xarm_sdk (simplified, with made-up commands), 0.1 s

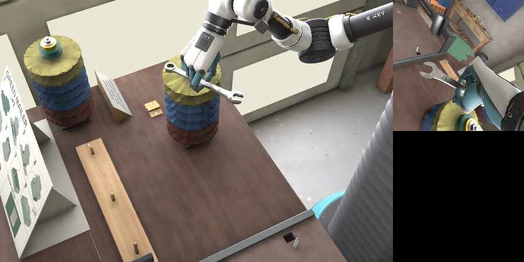R 564 -330 337, 6 4 -100, 88 46 7, 4, tips 17 34 106, 18 61 109, 7 45 63, -10 43 56, -22 42 51. Base. Camera 932 381 1242, -26 -53 -81, -90 44 0
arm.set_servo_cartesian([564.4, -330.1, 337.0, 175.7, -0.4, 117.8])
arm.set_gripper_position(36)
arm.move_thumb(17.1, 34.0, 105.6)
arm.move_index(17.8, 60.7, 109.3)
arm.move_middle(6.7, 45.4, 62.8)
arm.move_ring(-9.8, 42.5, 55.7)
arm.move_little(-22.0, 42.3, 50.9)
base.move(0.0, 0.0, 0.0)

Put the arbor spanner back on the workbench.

arm.set_servo_cartesian([563.9, -294.8, 307.3, 175.7, -0.5, 122.6])
arm.set_gripper_position(0)
arm.move_thumb(18.4, 45.9, 98.6)
arm.move_index(19.5, 50.7, 105.0)
arm.move_middle(6.7, 45.5, 62.8)
arm.move_ring(-9.9, 42.0, 56.2)
arm.move_little(-21.7, 42.3, 50.8)
base.move(0.0, 0.1, 0.0)
